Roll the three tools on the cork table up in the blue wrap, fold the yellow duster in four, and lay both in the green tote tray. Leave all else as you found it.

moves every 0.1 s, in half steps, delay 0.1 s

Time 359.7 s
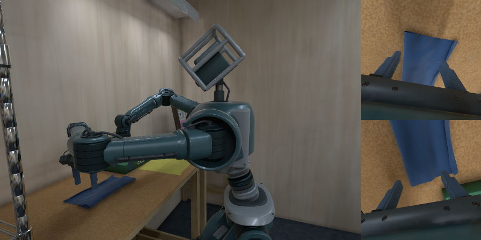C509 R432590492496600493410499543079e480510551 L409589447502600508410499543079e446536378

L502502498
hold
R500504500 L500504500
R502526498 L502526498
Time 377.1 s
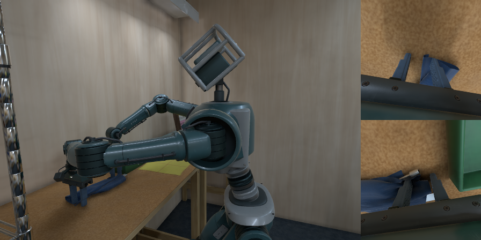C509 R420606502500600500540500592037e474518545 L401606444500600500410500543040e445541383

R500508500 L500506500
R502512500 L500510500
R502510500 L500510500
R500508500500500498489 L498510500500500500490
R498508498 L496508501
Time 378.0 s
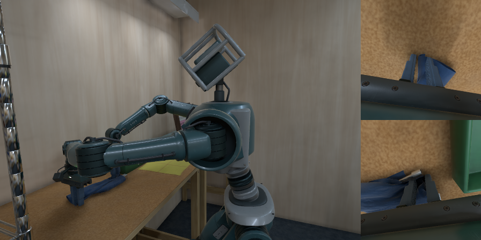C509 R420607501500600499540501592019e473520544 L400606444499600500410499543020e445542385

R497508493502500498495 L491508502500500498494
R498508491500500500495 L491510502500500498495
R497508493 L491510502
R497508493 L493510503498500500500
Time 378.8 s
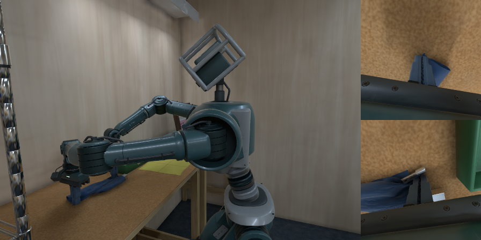C509 R419607499500600500540500592003e472520542 L398606445500600500410500543002e444542387

R505466495 L505468495
R505452495 L507452495
R507448495 L511448496
R511448496503500505500 L511448494502500502500
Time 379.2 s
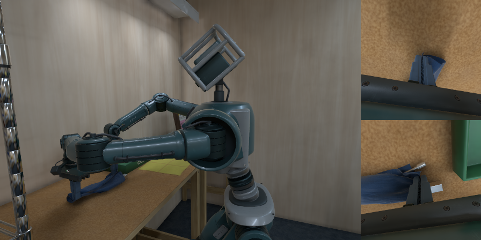C509 R420601498500600500540500592002e473516543 L399600445500600500410500543002e445539385

R513446495504500509500 L511446494503500507500
R518444494504500511500 L513442495504500509500
R520444492506500511500 L514440493504500509500
R520444492506500511500 L512442492504500509500
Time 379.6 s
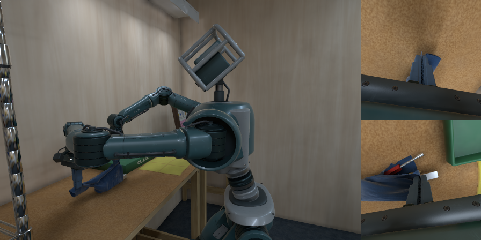C509 R423588497493600503540500592002e477508545 L402587443494600502410494543002e446534380

R520444492506500511500 L512442492504500511500
R520442492506500511500 L514440493504500511500
R520446492506500511500e527454498 L513442495504500509500
R515460495e521466496 L509460496503500507500
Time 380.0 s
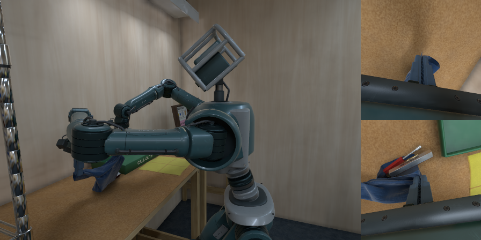C509 R427576495484598507540500592002e483498545 L405574442486599505411485542002e448528374

R509478498501500504500 L505478497
R502492498 L500492498502500500500
L500496500
hold
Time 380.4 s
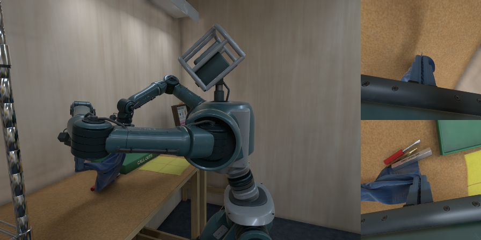C509 R429571495481598508540500592002e486493545 L405569441484598507411483542002e450526372

hold
hold
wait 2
R500500500500500500514
hold
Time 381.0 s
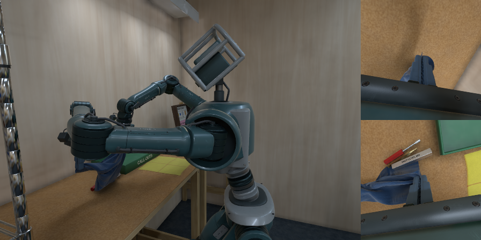C509 R429571495481598508540500592002e486493545 L406569441484598507411483542002e450526372

hold
hold
R502498502498496500509 L502496500500500502500
R507492508493488503500 L507482506501500504500
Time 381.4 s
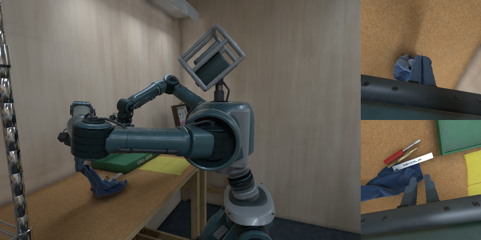C509 R429571495481598508540500592016e486493545 L406569441484598507411483542002e450526372

R513486515485478505500 L514460511502500509500
R523478525474464507500 L525434518505502513500
R529474529471454512500 L532416521507500516500
R522480519475452523500 L534412524507500516500
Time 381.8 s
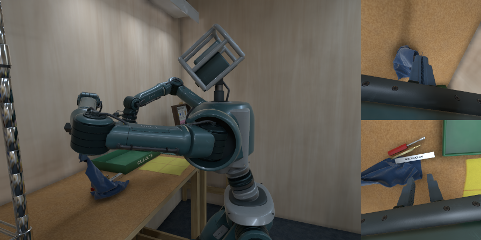C509 R432568498478597494524512596025e492495557 L408561443478597509412476542002e451523371

R513488505480452535505 L534412524508500518500
R509494498483454541500 L532412523508500518500e512454503
R509496498485456544500 L531412525507500516500
R511494498484456546500 L529414529508500518500
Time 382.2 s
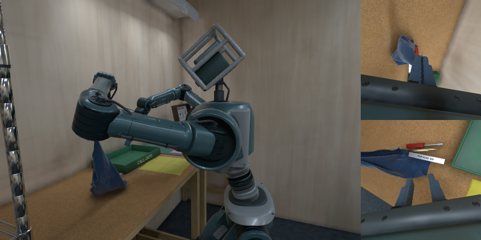C509 R436565500461585465479529593030e504504574 L417539449464592515417461540002e453514371

R513496497484456546504 L527418528508500520500
R513494495484456546500 L524418530508500520500
R516494493485454544500 L524420532510500521500
R515494495485456542500 L520422531510500521500
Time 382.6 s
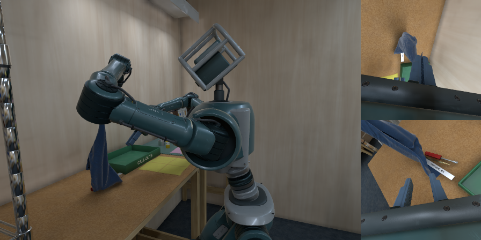C509 R439563499451564441441525577034e516517585 L423521455451585521424447537002e455505374

R517496496485458542505e536584522 L520424531508500518500
R517496497485460542500e529592516 L520428529508500518500
R518496500487460540500e525580507 L520430529508500518500
R515494499491468533500e514552503 L516442522507500516500e515466515
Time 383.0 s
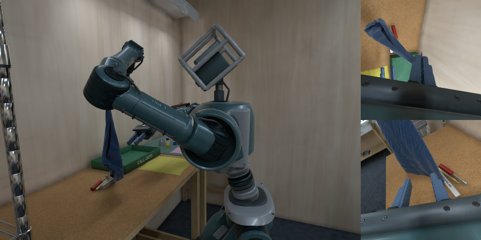C509 R442562498456541420416511552039e524534590 L427505462440575526432434533002e457497379

R511496496493478523500e504528499 L509462514504500509500
R505498497495488513500 L505482507501500504500
hold
R500500500
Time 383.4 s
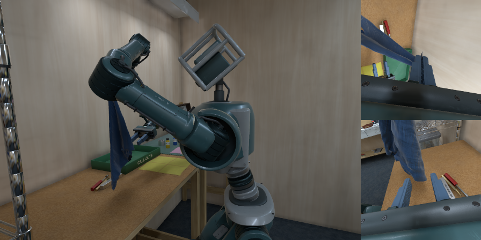C509 R444561498462531413408500540039e526542590 L429498465435571528436430531002e460492382

L500500500
hold
hold
hold
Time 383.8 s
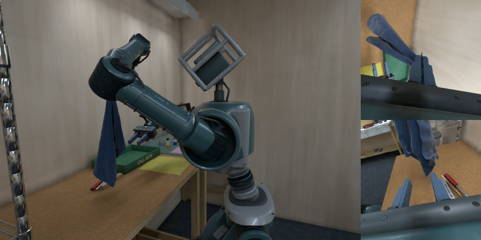C509 R444561498462531413408500540039e526542590 L429498465435571528436430531002e460492382

hold
hold
hold
hold
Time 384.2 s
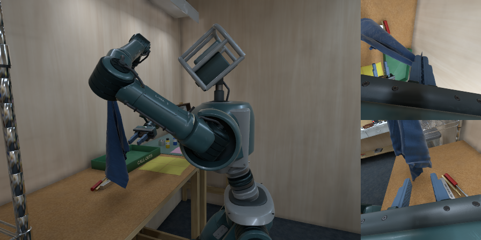C509 R444561498462531413408500540039e526542590 L429498465435571528436430531002e460492382

hold
hold
hold
hold
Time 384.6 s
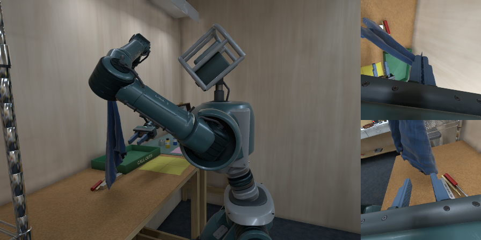C509 R444561498462531413408500540039e526542590 L429498465435571528436430531002e460492382

hold
hold
hold
hold
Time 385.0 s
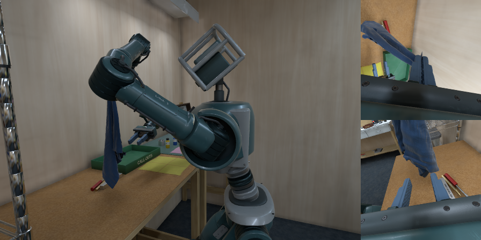C509 R444561498462531413408500540039e526542590 L429498465435571528436430531002e460492382

hold
hold
hold
hold
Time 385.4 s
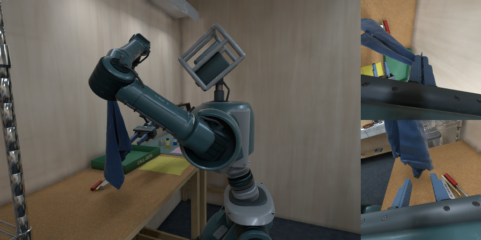C509 R444561498462531413408500540039e526542590 L429498465435571528436430531002e460492382

hold
hold
hold
hold
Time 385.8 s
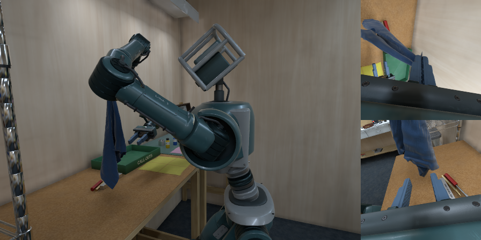C509 R444561498462531413408500540039e526542590 L429498465435571528436430531002e460492382

hold
hold
hold
hold
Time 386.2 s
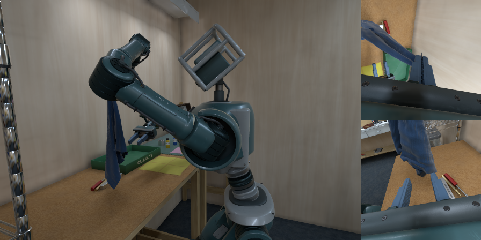C509 R444561498462531413408500540039e526542590 L429498465435571528436430531002e460492382

hold
hold
hold
hold
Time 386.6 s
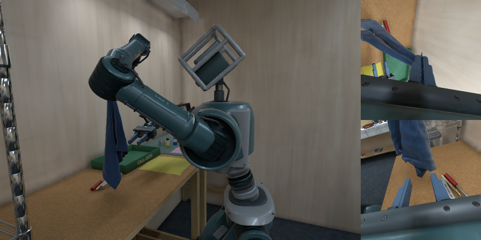C509 R444561498462531413408500540039e526542590 L429498465435571528436430531002e460492382

hold
hold
hold
hold
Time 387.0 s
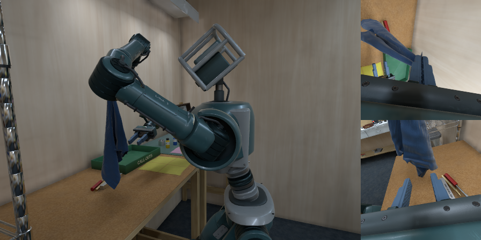C509 R444561498462531413408500540039e526542590 L429498465435571528436430531002e460492382

hold
hold
hold
hold
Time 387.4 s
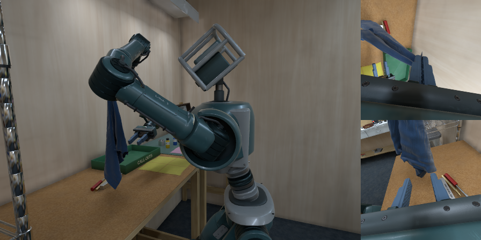C509 R444561498462531413408500540039e526542590 L429498465435571528436430531002e460492382

hold
hold
hold
hold
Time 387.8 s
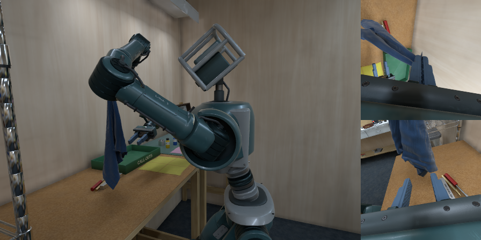C509 R444561498462531413408500540039e526542590 L429498465435571528436430531002e460492382

hold
hold
hold
hold
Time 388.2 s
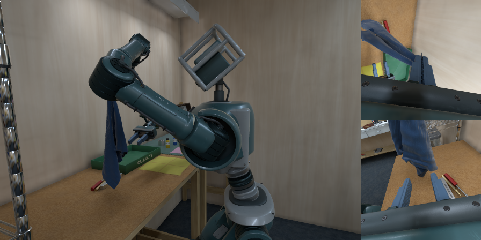C509 R444561498462531413408500540039e526542590 L429498465435571528436430531002e460492382

hold
hold
hold
hold
L498500502
